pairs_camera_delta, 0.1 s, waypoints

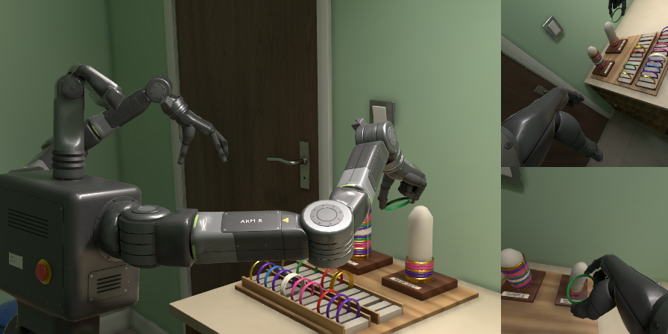R 341 79 1620, -7 83 56, 93 -15 33, 42, tips 15 8 125, 15 86 125, 7 45 62, -10 43 56, -22 41 51. L -131 -22 1910, 4 98 22, -99 6 -9, 96, tips 15 12 123, 21 -106 124, 4 -106 125, -13 -107 122, -28 -104 102. Base. Camera 691, -3 -97 -22

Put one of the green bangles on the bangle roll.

R: position x=+55 y=-6 z=+34 rotation rx=+15.4 ry=+1.7 rz=+7.3 grip=-15 thumb thumb_x=+0 thumb_y=+12 thumb_z=-1 index index_x=+0 index_y=-12 index_z=-1 middle middle_x=+0 middle_y=+0 middle_z=+0 ring ring_x=+0 ring_y=-1 ring_z=+0 little little_x=+0 little_y=+0 little_z=+0 | L: position x=+0 y=+0 z=+0 rotation rx=-0.2 ry=-0.7 rz=+0.3 | base forward=+0 left=+0 turn_left=+0.0
